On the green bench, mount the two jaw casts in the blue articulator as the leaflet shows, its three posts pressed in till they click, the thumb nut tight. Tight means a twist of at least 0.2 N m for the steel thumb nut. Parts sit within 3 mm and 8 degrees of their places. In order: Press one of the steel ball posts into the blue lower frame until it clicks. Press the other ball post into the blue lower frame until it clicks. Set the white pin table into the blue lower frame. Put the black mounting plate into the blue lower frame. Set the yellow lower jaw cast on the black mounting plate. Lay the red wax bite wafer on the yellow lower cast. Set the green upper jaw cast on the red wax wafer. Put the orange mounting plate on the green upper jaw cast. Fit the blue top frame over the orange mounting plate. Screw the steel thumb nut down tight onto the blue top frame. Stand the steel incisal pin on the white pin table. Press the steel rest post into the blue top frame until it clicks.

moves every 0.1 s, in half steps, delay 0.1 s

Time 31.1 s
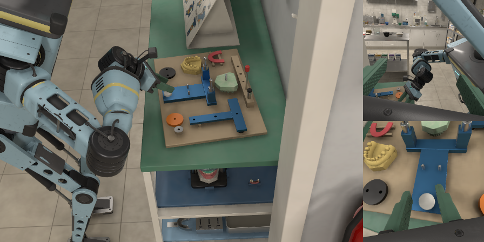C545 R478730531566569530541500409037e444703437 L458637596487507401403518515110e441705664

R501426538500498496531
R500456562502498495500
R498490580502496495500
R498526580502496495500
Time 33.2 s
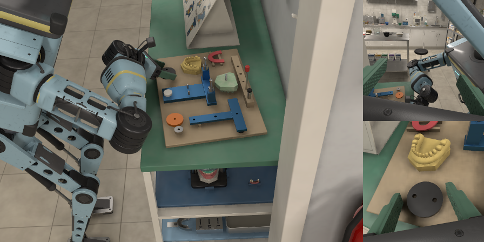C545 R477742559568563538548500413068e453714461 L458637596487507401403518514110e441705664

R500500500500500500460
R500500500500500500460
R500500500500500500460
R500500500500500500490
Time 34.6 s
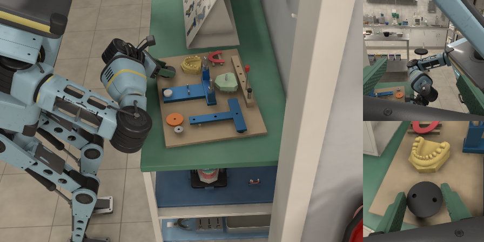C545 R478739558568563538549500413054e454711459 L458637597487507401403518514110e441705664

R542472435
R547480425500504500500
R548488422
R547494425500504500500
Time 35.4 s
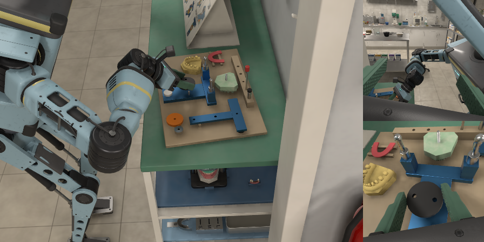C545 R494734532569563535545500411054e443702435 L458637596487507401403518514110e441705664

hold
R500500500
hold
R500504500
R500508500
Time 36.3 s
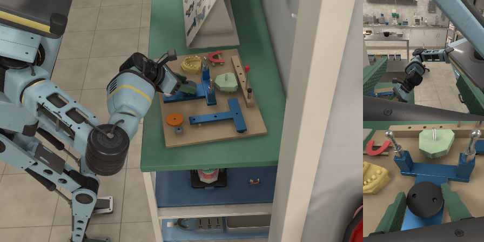C545 R495736532569563535545500411054e443703435 L458637596487507401403518515110e441705664

hold
R500504500498502501500
hold
hold
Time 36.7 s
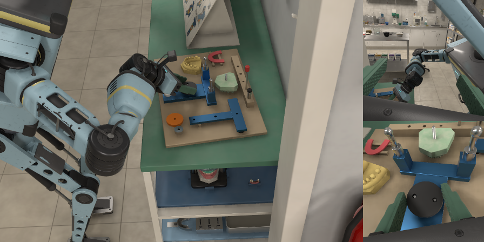C545 R495737532569563535545499411054e443703436 L458637596487507401403518515110e441705664

R500508500
R500516500
R500518500
R500512500
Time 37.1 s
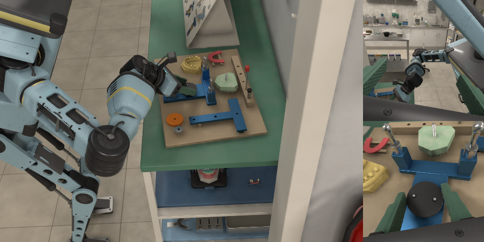C545 R495739532570563535545499411054e443704436 L458637596487507401403518514110e441705664

hold
hold
hold
R500502500500500500511
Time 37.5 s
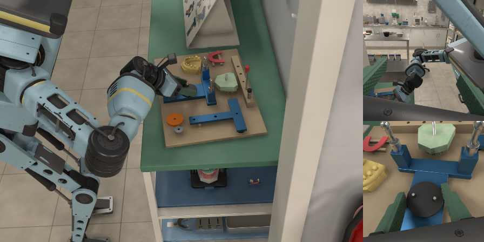C545 R495739532570563535545499411054e443704436 L458637596487507401403518514110e441705664

hold
hold
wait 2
R500500500
hold
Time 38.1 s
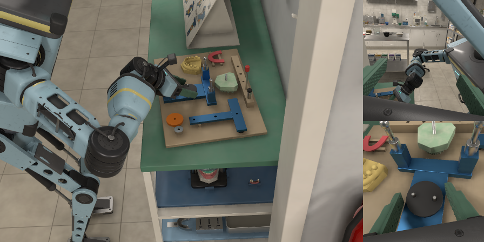C545 R494740532570563535545499411066e442705436 L458637596487507401403518515110e441705664

hold
R500488500
R501476502500502500500
R506468515500508500500
R509468531500516500500
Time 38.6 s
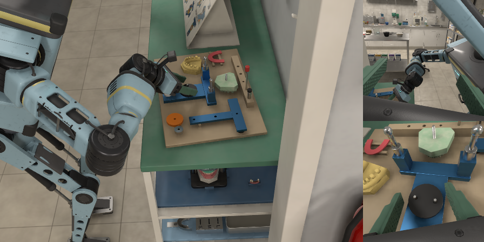C545 R495735533570563533543499410065e445703437 L458637596487507401403518515110e441705664

R513478546500524500500
R516488556499530498525
R518494560501532497500e547512604
R515496558501532497500
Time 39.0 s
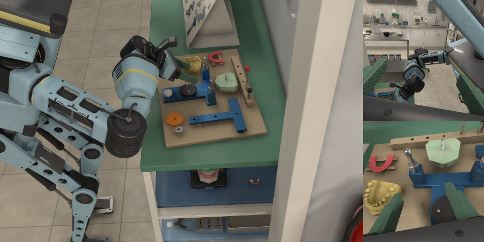C545 R498732544576562519524500403081e455705456 L458637596487507401403518515110e441705664

R515498558499532498500
R515498558499532498500
R513498559501530497500
R512500555501530497500
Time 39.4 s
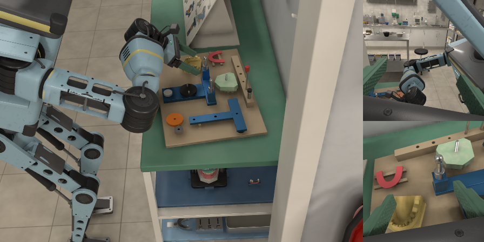C545 R501732557579561500500500400090e460707479 L458637596487507401403518515110e441705664

R509508541499524498500
R506512528499514498500
R503510514500506500500
hold
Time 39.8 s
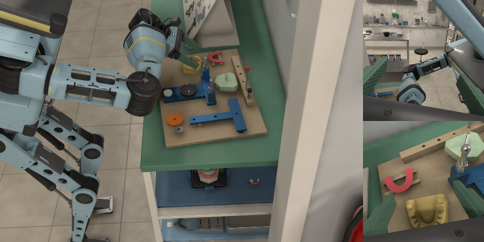C545 R502733564579561490488500401090e460708491 L458637596487507401403518515110e441705664

hold
hold
R500516500
R498530501501498497500
R497532499
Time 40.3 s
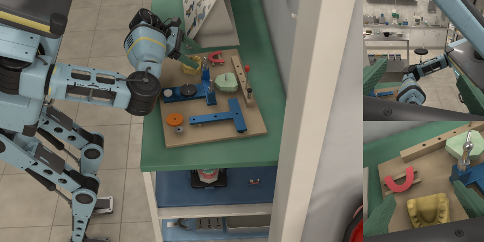C545 R502736564579561491488500401090e459710491 L458637596487507401403518514110e441705664

R499524498
R500522500
R500518500
R500512500
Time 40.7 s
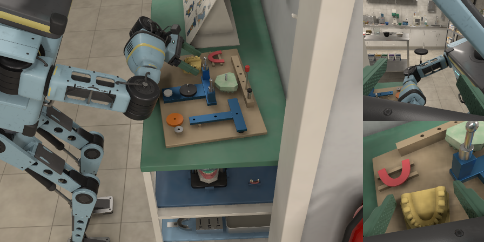C545 R502742564579560491488501401090e458712490 L458637596487507401403518514110e441705664

hold
hold
R500500500500500500460
R500500500500500500460
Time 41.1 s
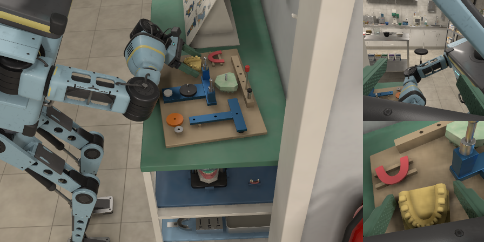C545 R502742563580560491488501401087e458713490 L458637596487507401403518514110e441705664

R500500500500500500460
R500500500500500500460
R500500500500500500490
R500500500500500500490
R500500500500500500490
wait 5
R500488500
R500472500
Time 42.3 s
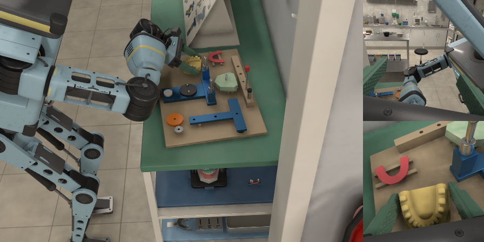C545 R502741563579560491488501401075e458712490 L458637596487507401403518515110e441705664

R502448499
R499434492500498500500
R495444463498492501500
R494464432498488501500
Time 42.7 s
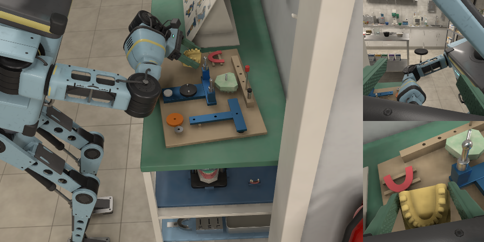C545 R502731562580560493490501400075e461707486 L458637597487507401403518514110e441705664

R493488413500484500500
R492506409500484500500
R489516412500484500500
R489518419500484500500
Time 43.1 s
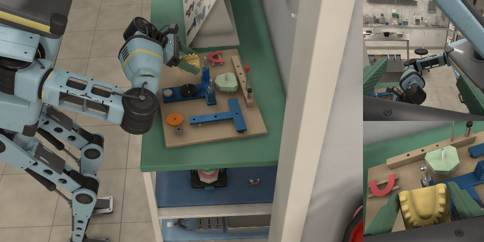C545 R500729544580560502502500400075e457706462 L458637596487507401403518514110e441705664

R491522437500488500500
R495524459500492500500
R499514481
hold
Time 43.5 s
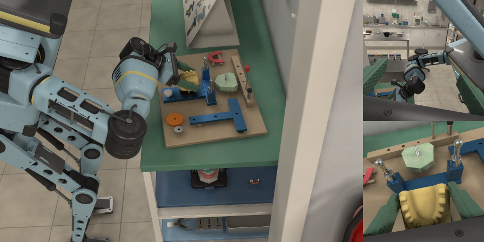C545 R499734531580560508510500400075e451707449 L458637596487507401403518514110e441705664

hold
R500500500
hold
R500504500501500502500
R499508503501498504500
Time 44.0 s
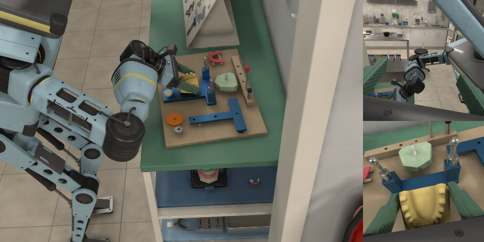C545 R499734531580560508510500400075e451707449 L458637596487507401403518515110e441705664

R498510501
R500508500
R500508500
R500508500
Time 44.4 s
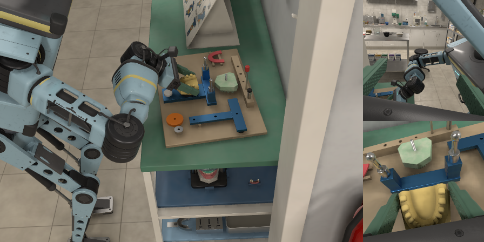C545 R499736532579561509511501401075e450708449 L458637596487507401403518515110e441705664

R500508500
R500506500
hold
hold
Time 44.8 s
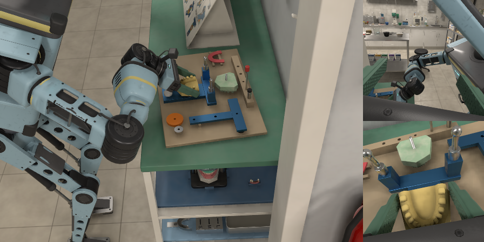C545 R499737532579561509511501401075e450708449 L458637596487507401403518514110e441705664

R500502500501500502510
hold
hold
hold
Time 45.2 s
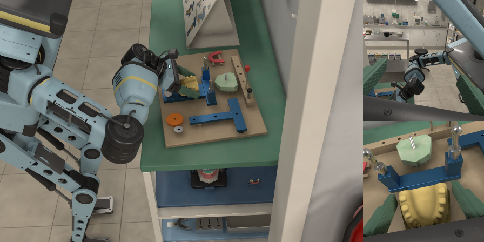C545 R499738532579561509511502401085e450708449 L458637596487507401403518515110e441705664

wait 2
R500488500
R500474500
R502448506
R507428514
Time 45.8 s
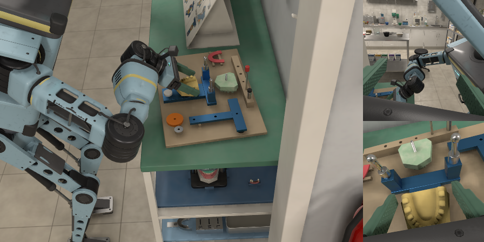C545 R499729532579561509511502401085e451706449 L458637596487507401403518515110e441705664

R521424533498500501500
R534432551498500501491
R544456571
R550482582
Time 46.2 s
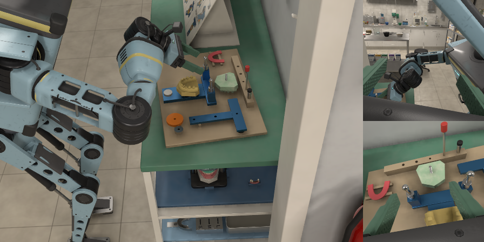C545 R506718542578562509511501401076e459699461 L458637596487507401403518515110e441705664

R551506586501500502500
R550524584
R550538582500500500500
R548548576
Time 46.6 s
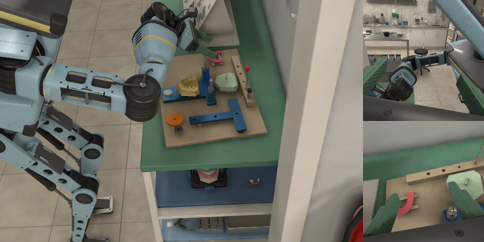C545 R518723563577563508510501401076e463699479 L458637596487507401403518515110e441705664

R541560570
R536566561500500500500
R524564542
R515550522
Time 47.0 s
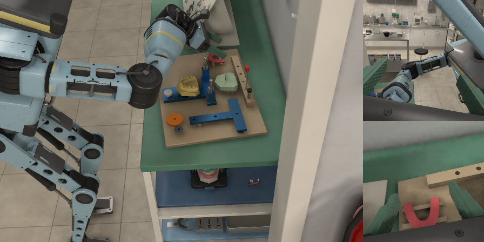C545 R524736574577563508510500400076e462703494 L458637597487507401403518515110e441705664

R505532509500498500500
hold
hold
hold
R500506500
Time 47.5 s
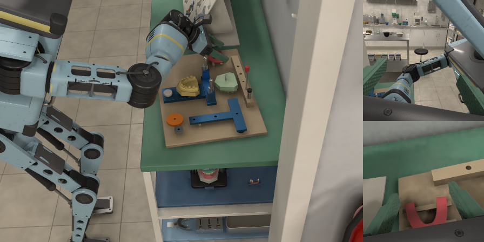C545 R525738575577563509511500401076e461705495 L458637596487507401403518515110e441705664

R500510500
R499514503
R499512503
R500508500
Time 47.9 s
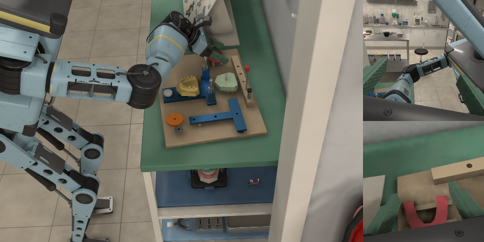C545 R525741575577563509511500401076e460706495 L458637596487507401403518514110e441705664

R500504500
hold
R500500500
R500500500500500500497
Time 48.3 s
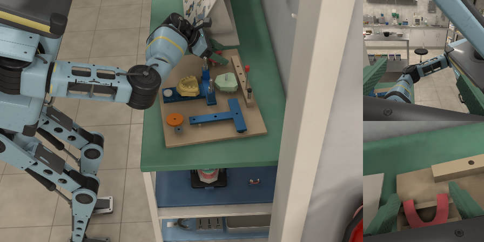C545 R525741575577563509511500401076e460706495 L458637596487507401403518515110e441705664

hold
hold
R500500500500500500497
hold
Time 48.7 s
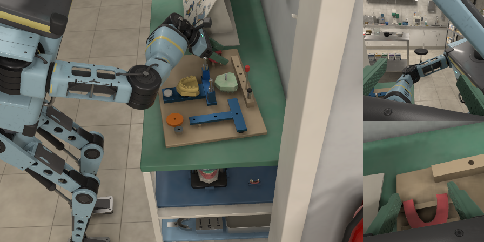C545 R525741575577563509511501401070e460706495 L458637596487507401403518515110e441705664

R500500500500500500497
hold
R500500500500500500497
hold
hold
R500500500500500500497
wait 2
R502490499
R501476497
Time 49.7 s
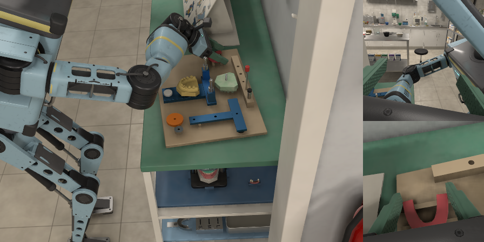C545 R525741575577563509511500401068e460706495 L458637596487507401403518515110e441705664

R497450493
R491430486
R484420470e515458465
R474424454
